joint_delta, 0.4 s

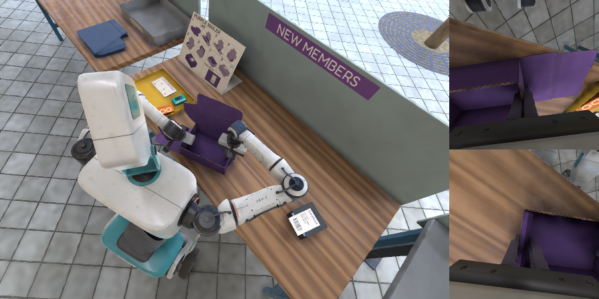R joints 97 44 -94 114 -85 88 -113, 406 -165 30, 0 1 -100, -5 100 1, 24. L joints 90 26 -94 129 -117 94 -75, 402 68 19, 43 2 -90, -5 100 0, 3. Torso joints 224. Base. Camera -86 -295 986, 48 16 -86, 47 -88 10

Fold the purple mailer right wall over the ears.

R505501500493504514491476 L492502490498492494499497 B500500500
